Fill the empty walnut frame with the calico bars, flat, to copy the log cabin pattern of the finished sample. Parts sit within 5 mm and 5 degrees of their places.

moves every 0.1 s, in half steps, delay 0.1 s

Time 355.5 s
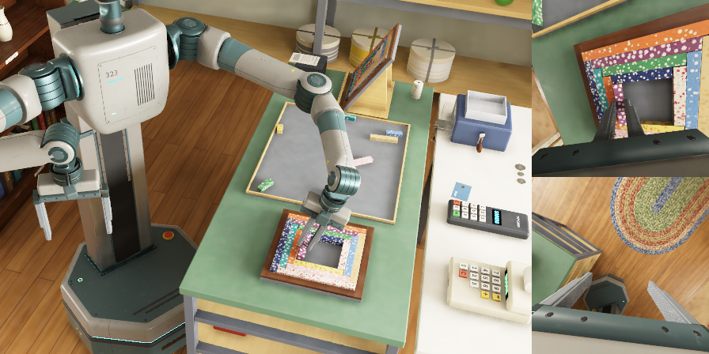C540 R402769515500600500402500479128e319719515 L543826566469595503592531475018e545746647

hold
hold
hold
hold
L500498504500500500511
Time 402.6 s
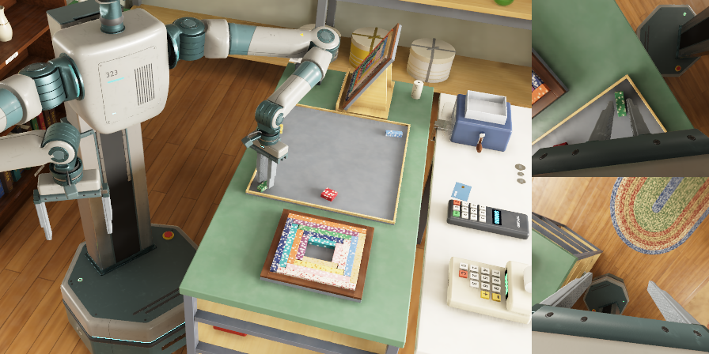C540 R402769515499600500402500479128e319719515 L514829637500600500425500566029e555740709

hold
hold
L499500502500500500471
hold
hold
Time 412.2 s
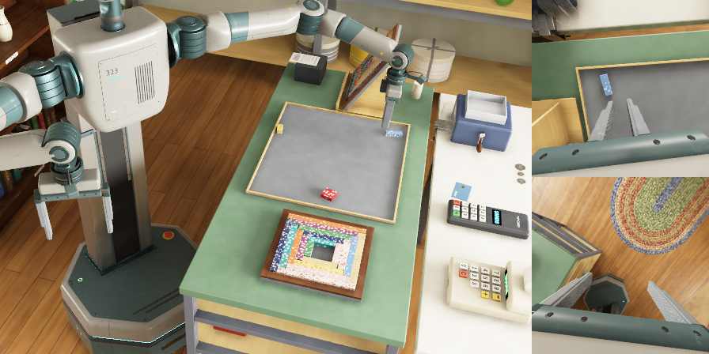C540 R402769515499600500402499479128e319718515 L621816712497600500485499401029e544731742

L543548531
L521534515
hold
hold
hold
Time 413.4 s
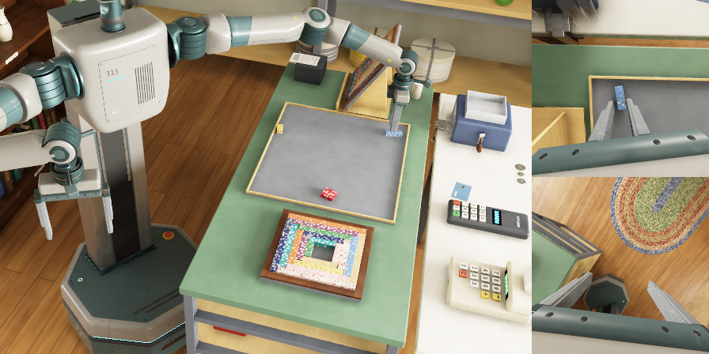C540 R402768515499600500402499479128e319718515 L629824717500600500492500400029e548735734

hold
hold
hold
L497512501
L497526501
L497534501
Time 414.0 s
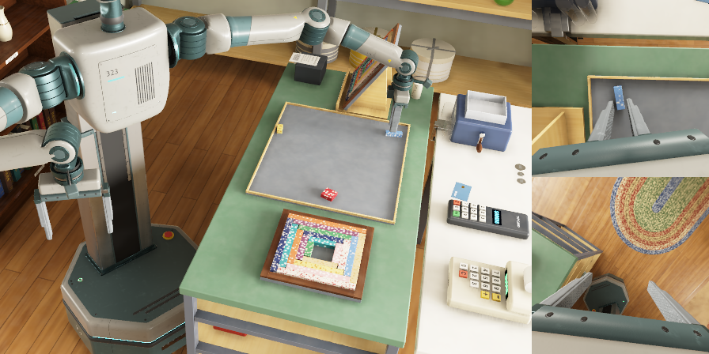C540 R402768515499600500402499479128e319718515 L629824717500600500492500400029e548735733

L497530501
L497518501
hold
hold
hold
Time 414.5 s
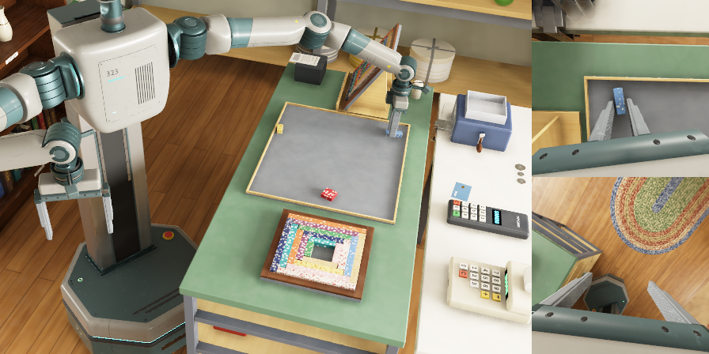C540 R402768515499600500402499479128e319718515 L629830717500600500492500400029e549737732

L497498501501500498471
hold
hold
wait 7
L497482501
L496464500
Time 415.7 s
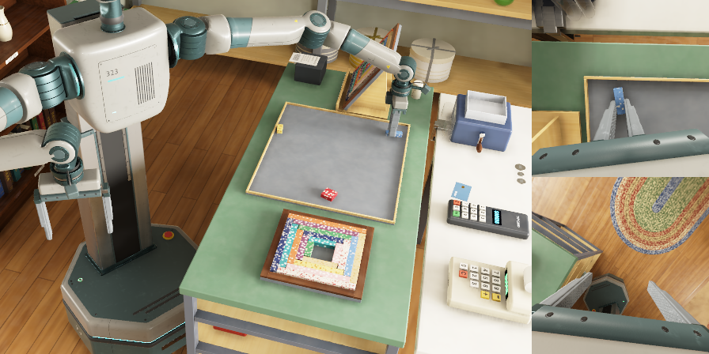C540 R402768515499600500402499479128e319718515 L629830717500600500492500400018e548737732

L490442493
L480430478497500501500
L460426455
L441430430496502503500
L425440408495502504500
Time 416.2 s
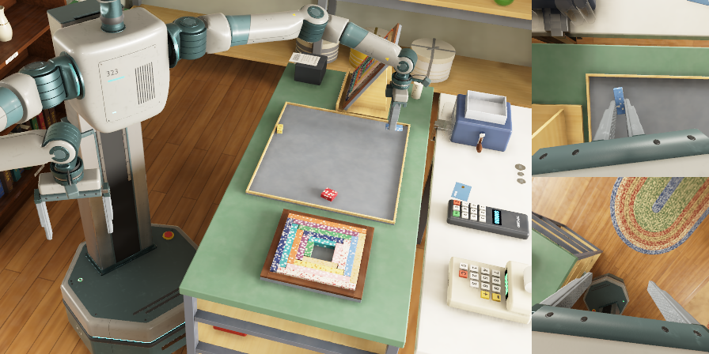C540 R402768515499600500402499479128e319718515 L626820714500600500492500400018e546733737

L418454396495504506500
L414470387492504507500
L414482382492504507500
L413490380492504507500
L414494378492504507500e513496480
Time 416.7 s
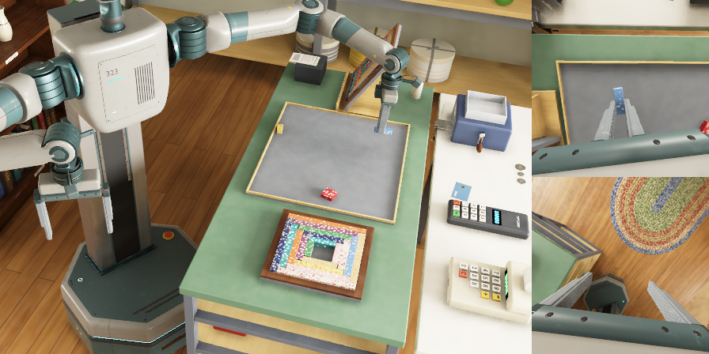C540 R402768515499600500402499479128e319718515 L611812693498600497490496401018e543731743

L417496377492504507500e516494472
L419496376492502507500e519494463
L422498375492502507500e521496455
L423498373493504505500
L425498374493504505500
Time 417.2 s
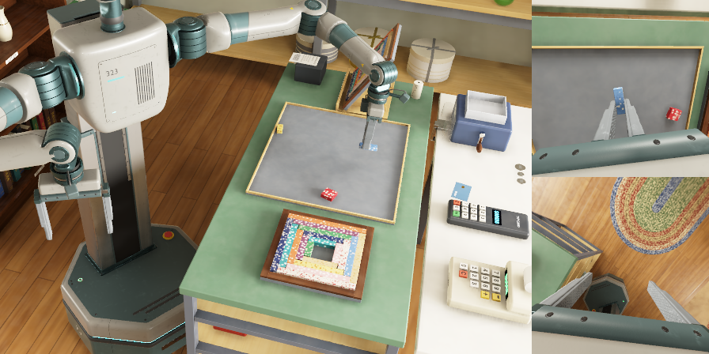C540 R402769515499600500402499479128e319718515 L596811668493599492488491401018e546730738

L426496373493504505500
L428496372492504507500
L431496371492504507500
L434498370492504507500e526500414
L436498369493502505500e524496409
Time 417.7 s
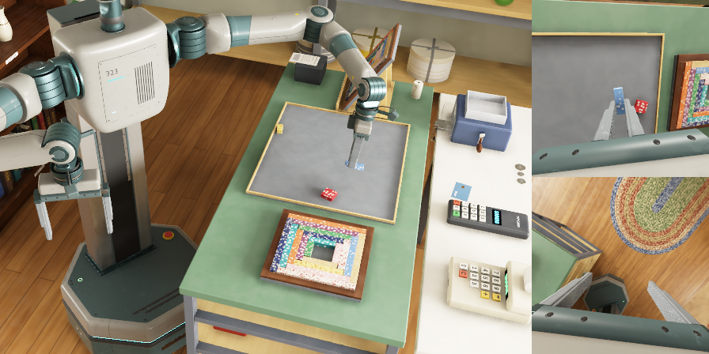C540 R402769515499600500402499479128e319718515 L582811642489599487486486402018e551730726

L439496368491502504500
L440496366491504504500
L443496365491504504500
L445498366493504505500
L447498365493502505500
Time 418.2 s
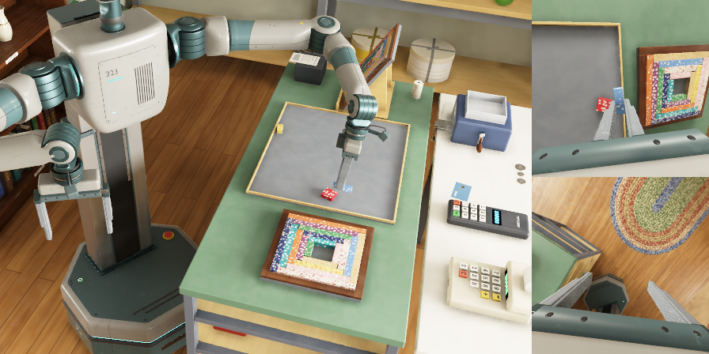C540 R402769515499600500402499479128e319718515 L570811615485597482484480403018e555730707

L448498364491504504500
L451498363491504504500
L453502364491504504500
L455510363491502504500e486514374
L459518365491502504500
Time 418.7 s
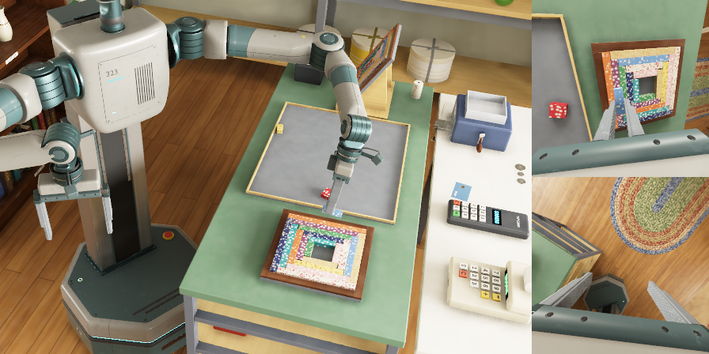C540 R402769515499600500402499479128e319718515 L560811587481596478482475405018e556733684

L464528376492502503500
L469536392492502503500
L477542421
L487544451
L494530477498500499500
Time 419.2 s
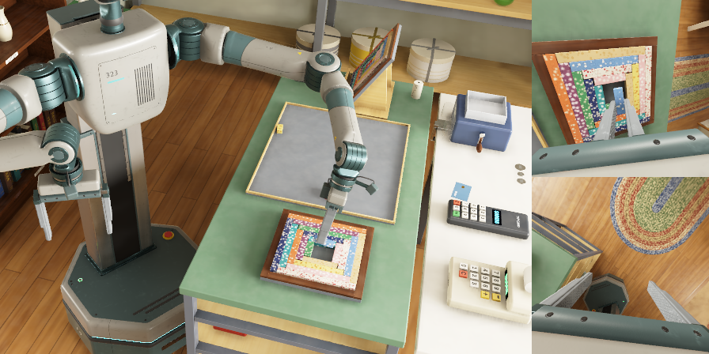C540 R402769515499600500402500479128e319719515 L553818562478594474482470406018e552737662

L497516492
hold
hold
hold
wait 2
L501498503
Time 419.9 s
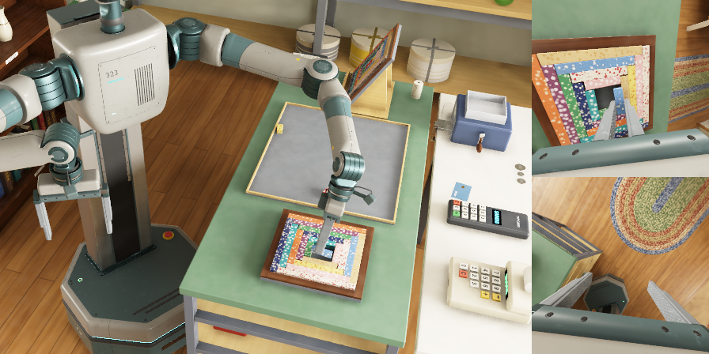C540 R402769515500600500402500479128e319719515 L553822559478594474482470407018e551740659

hold
hold
L500498504
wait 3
L501508503501500503500
L503516504
L505516503
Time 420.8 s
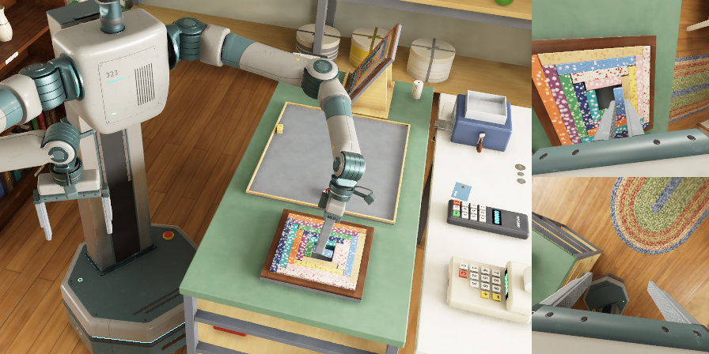C540 R402769515500600500402500479128e319719515 L553822559478594474482470407018e551740659

L508510502
L506506501498500495500
L504506502496500489500
L499512502494500481500
L499516502494500477500
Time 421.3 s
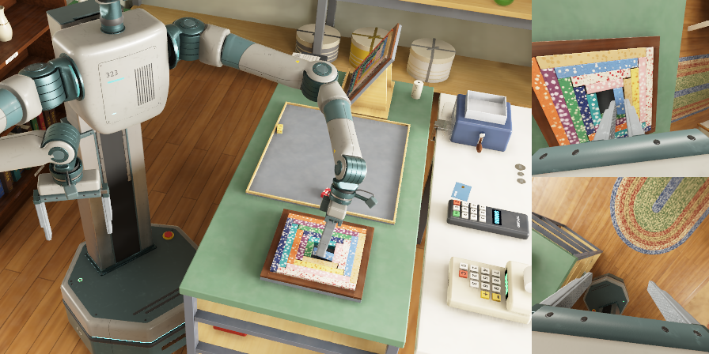C540 R402769515500600500402500479128e319719515 L554825559479594474481470407018e550742658

L499516502494500477500
L499512502496500482500
L499506502496500489500
hold
hold
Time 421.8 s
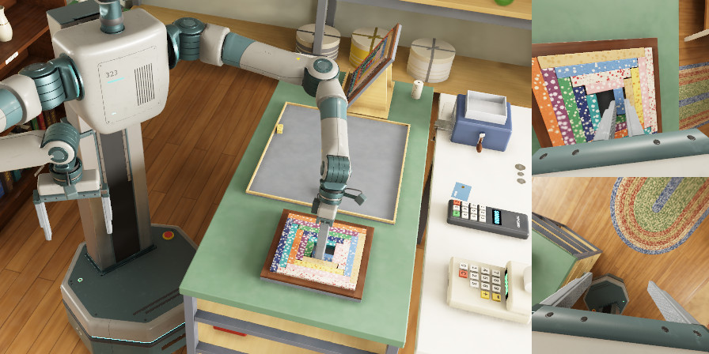C540 R402769515500600500402500479128e319719515 L554827559492595471477469408018e551740661

hold
L501498503500500500511
hold
hold
hold
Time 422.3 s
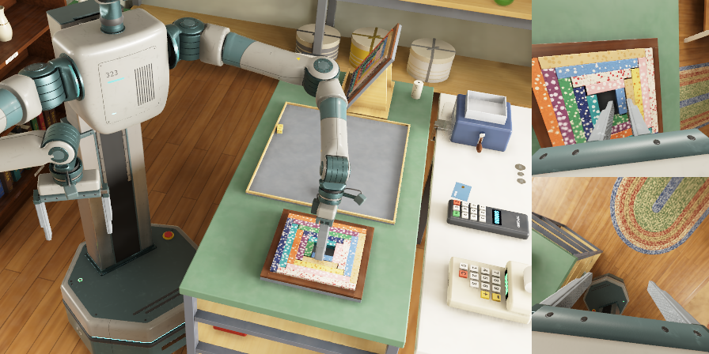C540 R402769515499600500402500479128e319719515 L554828559492595470477469408029e551740661

L497498501
L495494493
L492492485
L495490484
L496494491
L500496504
L502494514
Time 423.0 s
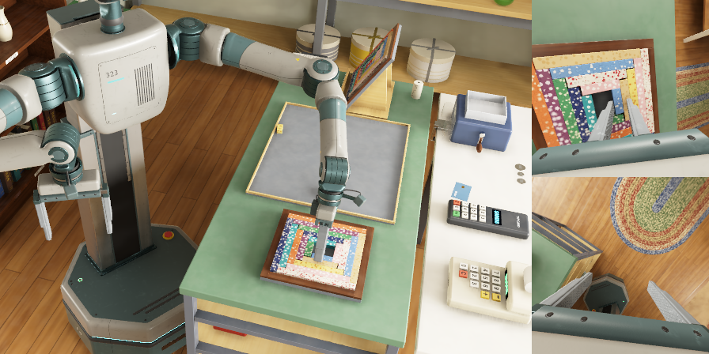C540 R402769515500600500402500479128e319719515 L553827556492595470477469408029e551740659

L505474525
L509450536
L517430560499506497500
L524426586501514494500
L527436615504524493500
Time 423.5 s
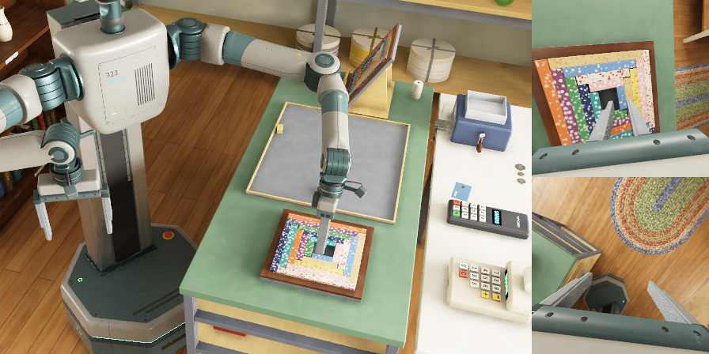C540 R402769515500600500402500479128e319719515 L555821561493595470476469408029e553736665

L530450632505530491500e520464607
L528468644507534490500
L526482648505536489500
L520492650507536490500
L516496649507536490500
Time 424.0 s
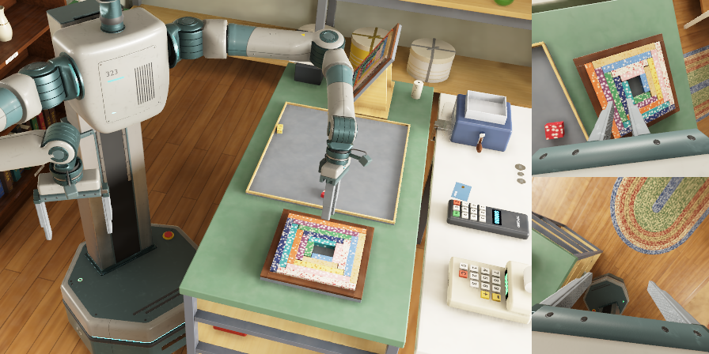C540 R402768515500600500402500479128e319718515 L560811587494596474457474414029e556729688

L509498650507536490500
L505500653507538490500
L499500652507538490500
L495500652507538490500
L489498649506536492500
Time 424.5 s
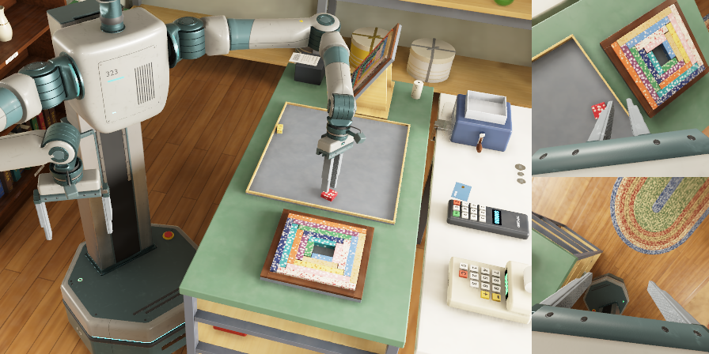C540 R402769515500600500402500479128e319718515 L562811617495598480434482427029e554729714

L484498651508536493500
L476498649508536493500
L471500649508536493500
L466500646508536493500
L462498645507538495500
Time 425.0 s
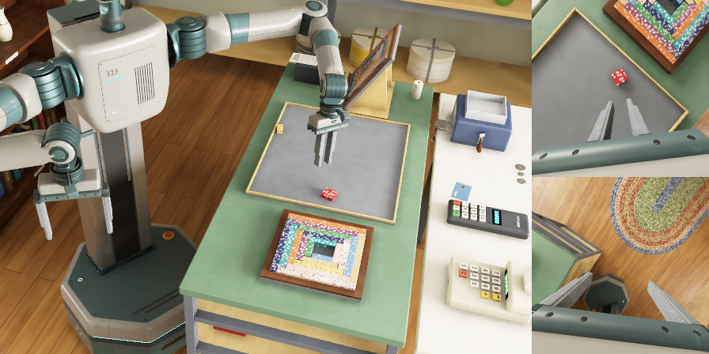C540 R402768515499600500402500479128e319718515 L559811647497599485417489446029e545730740

L456498644507538495500
L453498642507538495500
L446500641509536496500e410510607
L441500638509536496500e403516603
L436500636509536496500
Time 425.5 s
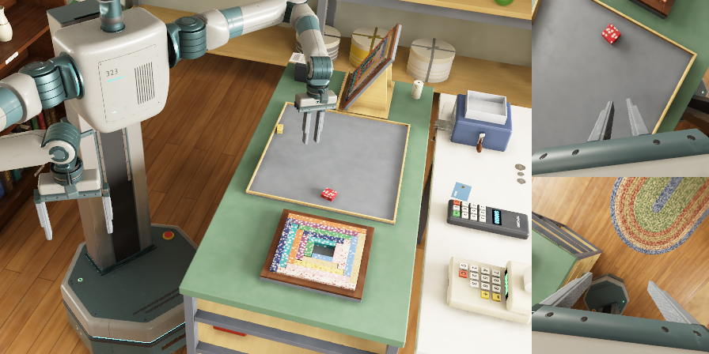C540 R402769515499600500402500479128e319718515 L550811676498600491405495469029e529731764

L432504634509538496500
L428512632508538497500e384502587
L427522627510536498500e382498582
L429532612508534497500e390494567
L435542597507528499500e404494552
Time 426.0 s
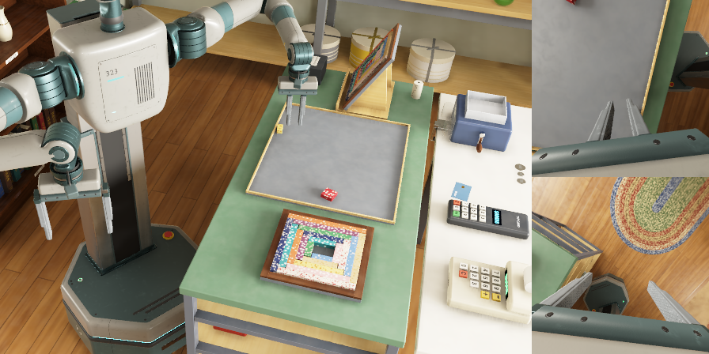C540 R402769515499600500402500479128e319718515 L536813703500600496400499495029e505733784

L453548570504520500500
L467548546
L484534523
L492518512
hold
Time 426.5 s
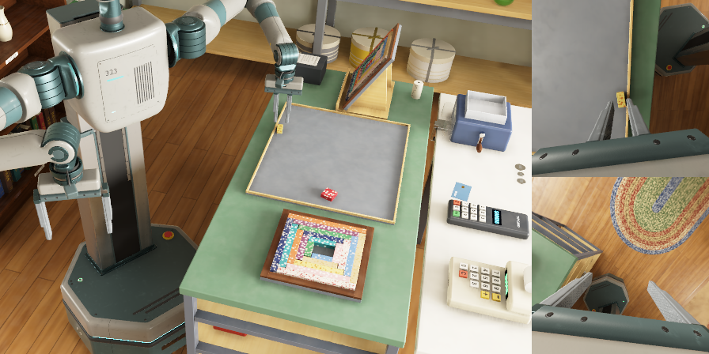C540 R402768515499600500402500479128e319718515 L527822717500600500400500508029e491732791

hold
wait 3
L498500499
hold
hold
L498498499
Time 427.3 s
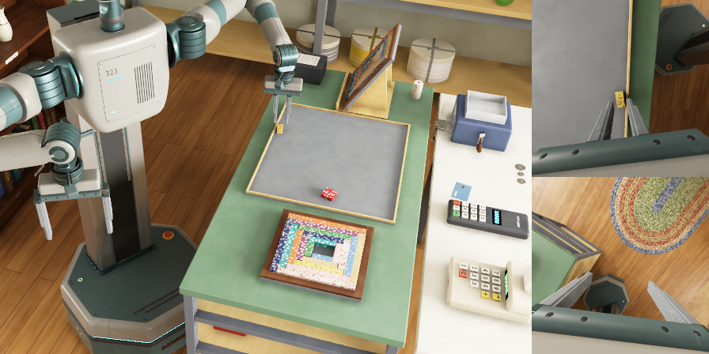C540 R402769515499600500402500479128e319718515 L527823718499600500400499508029e491732791

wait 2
L499506497
L498516495501500498500
L498522495
L497524496
L497524501
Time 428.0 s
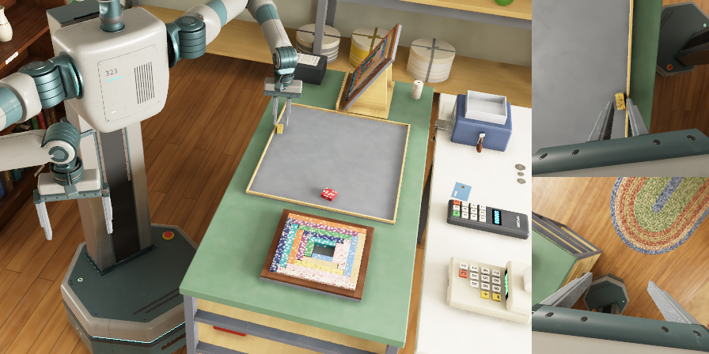C540 R402768515499600500402500479128e319718515 L527825717500600500400500508029e493732790

L497522501e506510496
L497516501
hold
hold
hold
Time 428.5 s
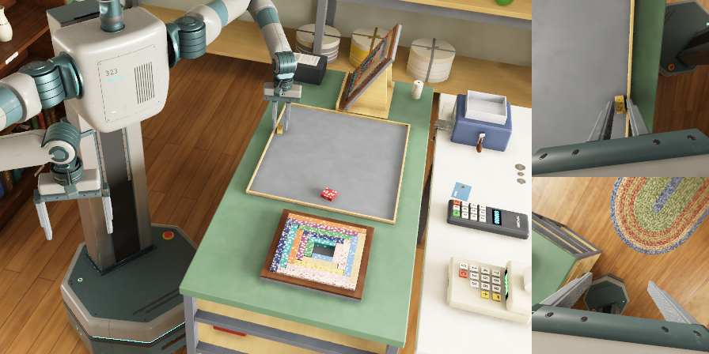C540 R402768515499600500402500479128e319718515 L527829716500600500400500508029e494733789

L499500502500500500471
hold
hold
hold
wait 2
L497482501
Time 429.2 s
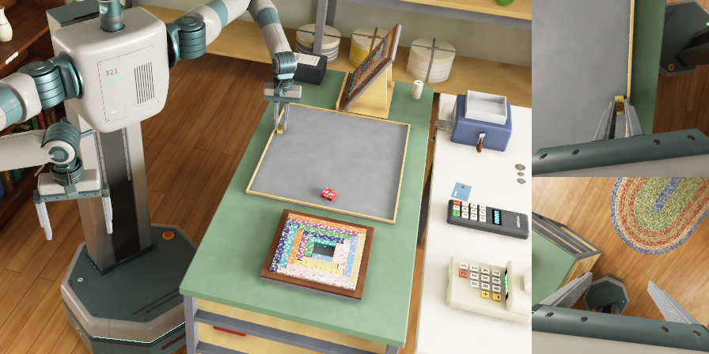C540 R402769515499600500402500479128e319718515 L527829716500600500400500508018e494733789

L498464499
L504444488
L514432473
L530430446499502497500e552500473
L544434417e587508452
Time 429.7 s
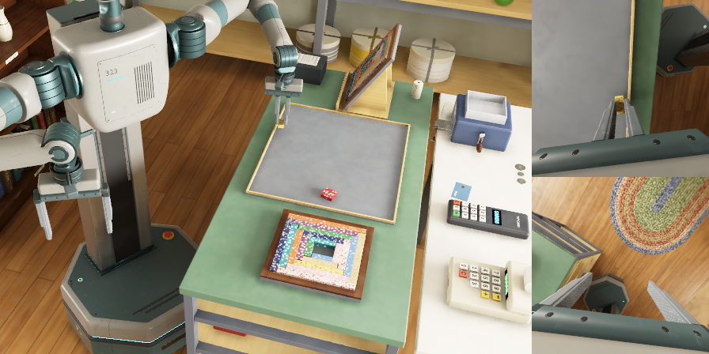C540 R402768515499600500402500479128e319718515 L528821714500600500400500508018e494732790

L555448391498504495500e617506429
L561460376499504493500e631506410
L561474367497504492500
L559484362496504489500
L555492362496504489500
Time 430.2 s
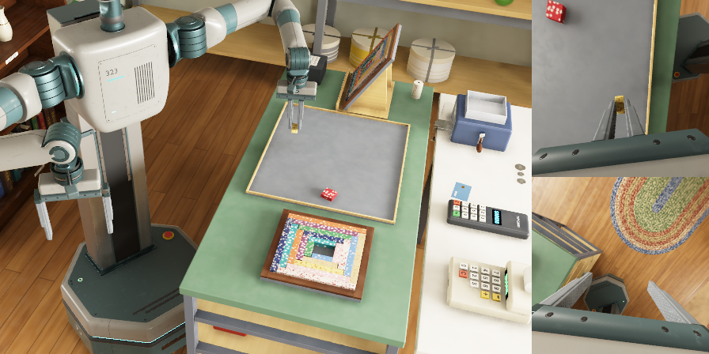C540 R402768515499600500402499479128e319718515 L540812691504600500401504510018e516733776

L551496360496506489500
L547496358496506491500
L546498357497506492500
L542498355497504492500
L539498354496504489500
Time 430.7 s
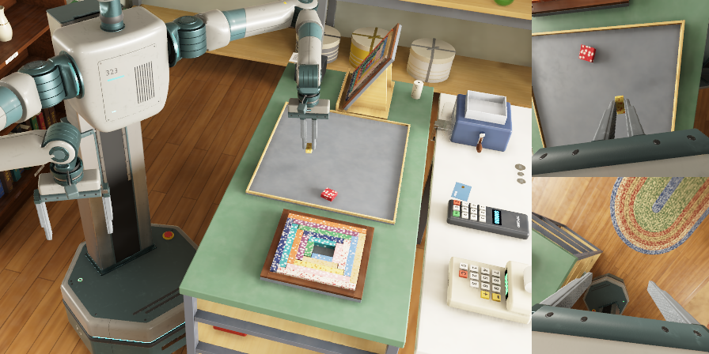C540 R402769515499600500402499479128e319718515 L551812663510599498402510514018e539730751

L534498354496504489500
Re503502499 L530496352496506489500e554492355
L528496353496506489500e545490350
L524496351496506489500
L522496352496504489500
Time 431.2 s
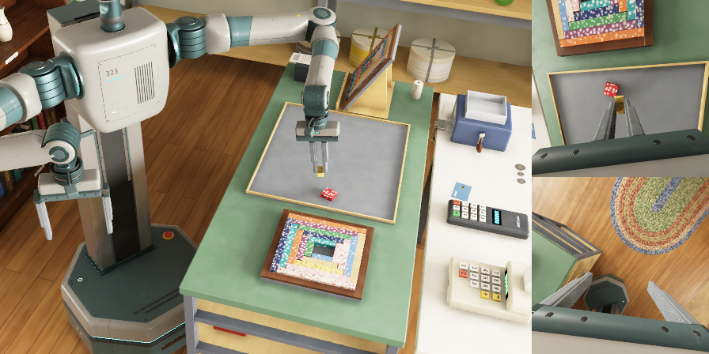C540 R402769515499600500402499479128e319718515 L558812633516599496403517517018e552729722

L517498352498504490500
L513498352498504490500
L508498352498504490500e502502351
L504498352496506489500e493500351
L502502351496506489500e485500353
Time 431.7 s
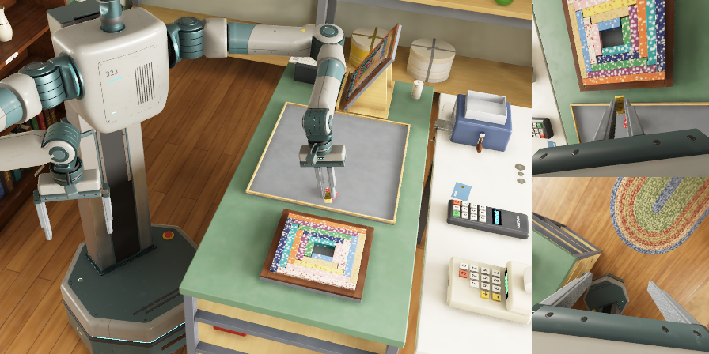C540 R402769515499600500402499479128e319718515 L562811602522597495405523520018e556728692

L499510352496506489500
L497518355496504489500
L493530368497504492500
L493538386497504492500
L492544418
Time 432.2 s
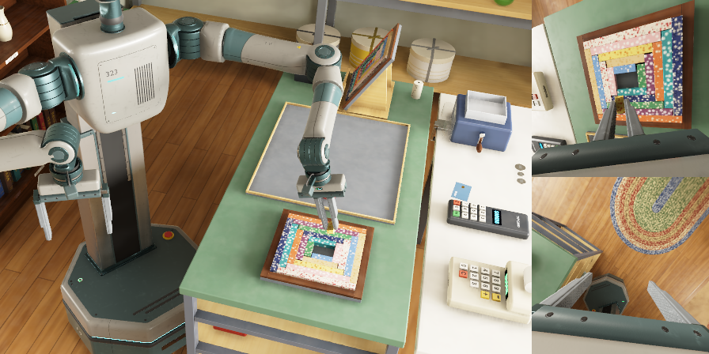C540 R402769515499600500402500479128e319718515 L562815573528596494407529522018e552730663

L496546446
L497534474
hold
hold
hold
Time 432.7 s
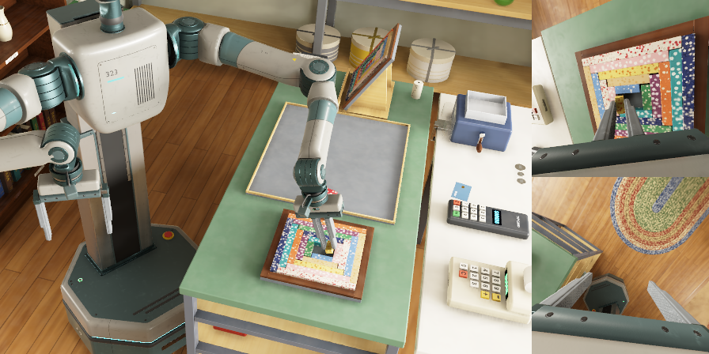C540 R402769515500600500402500479128e319718515 L561822563530595493408531523018e548735651

hold
hold
hold
L502498505
hold
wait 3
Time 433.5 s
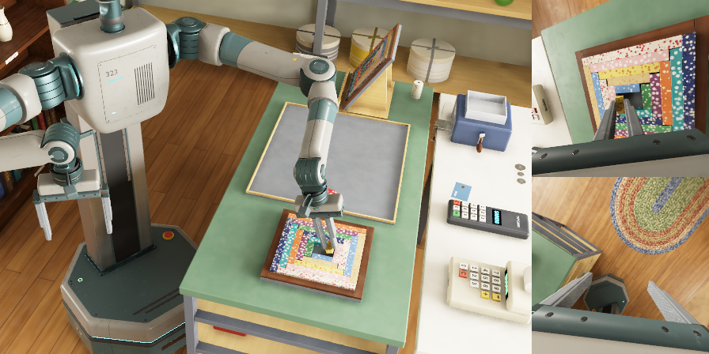C540 R402769515500600500402500479128e319718515 L561822564530595493408531523018e548735651

L499502502
L499508502
L497518501
L499522502
L499524502
L498520504
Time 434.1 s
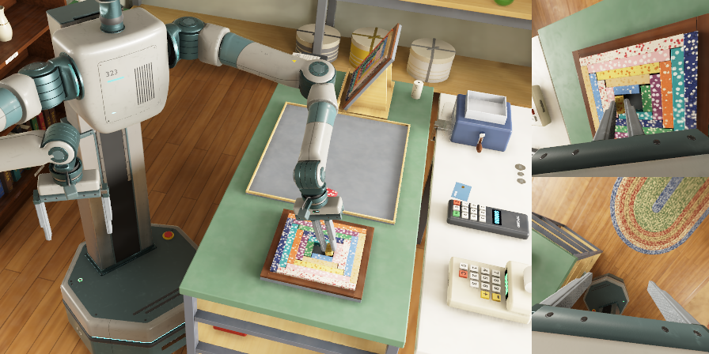C540 R402769515500600500402500479128e319718515 L561825564530595493408531523018e548737651

L498512504
hold
hold
L499500502500500500511
hold
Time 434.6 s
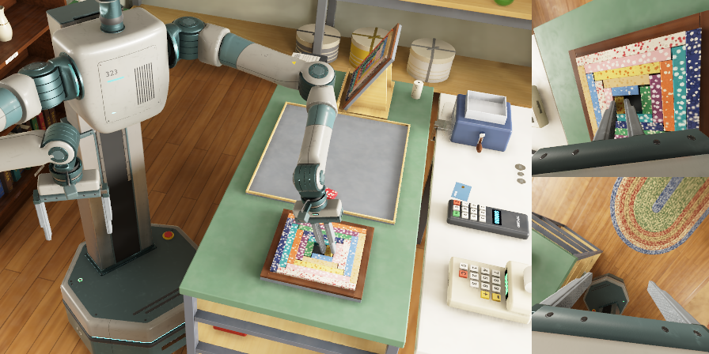C540 R402769515500600500402500479128e319718515 L561827564530595493408531523023e548738651

L502498501
L509496500
L516494499
L516494499
hold
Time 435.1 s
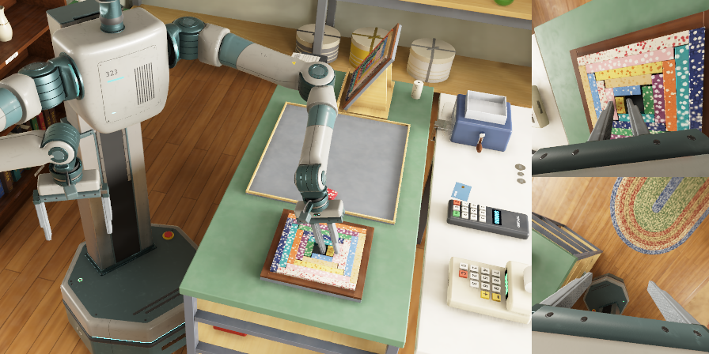C540 R402769515500600500402500479128e319718515 L563827563530595493408531523029e547738650

L498496504
L490492506
L495472513
L511448523
L535430547503504504500
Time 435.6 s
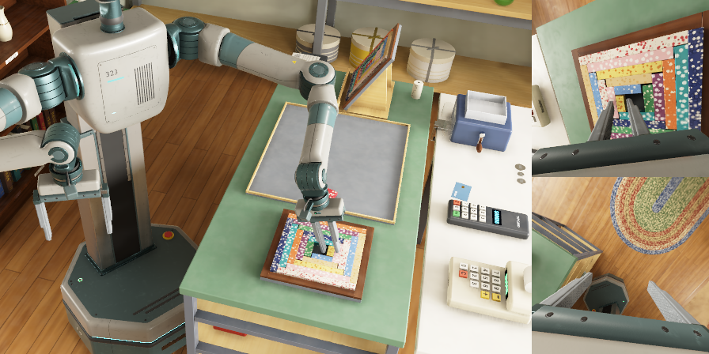C540 R402769515500600500402500479128e319718515 L563825564530595493408531523029e548738651

L551428573504508509520
L561438601507514513500
Re505498498 L560452620508518515500e532468606
L551468634509520518500
L538482642510522521500
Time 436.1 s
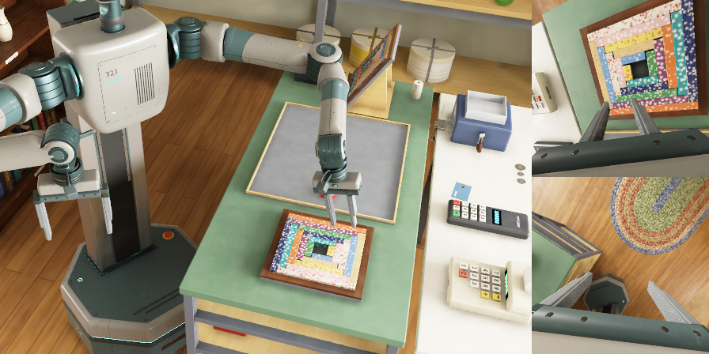C540 R402769515500600500402500479128e319718515 L573813581523597494408524532049e553730666

L517494648510522521500
L500502650510522521500
L478510648508522520500
L462520645508520520500
L453534628507518517500
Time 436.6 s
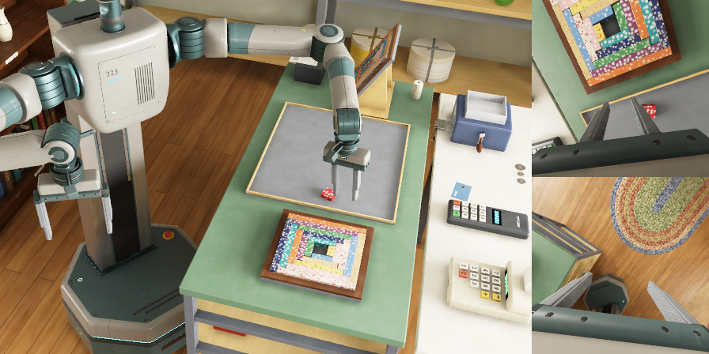C540 R402769515500600500402500479128e319718515 L574812610509600497412509547049e556729693

L452544608507516517500e493512580
L461550577505512512500
L471550548
L483534525
hold
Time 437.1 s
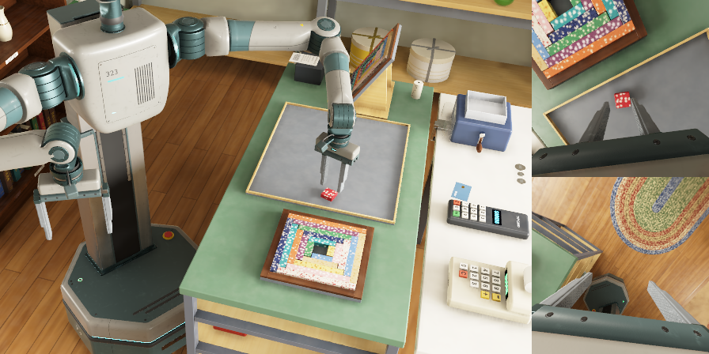C540 R402769515499600500402500479128e319718515 L566822628500600500416500555049e555732710

L497504505
hold
hold
hold
L500514500
L498530499500498500500
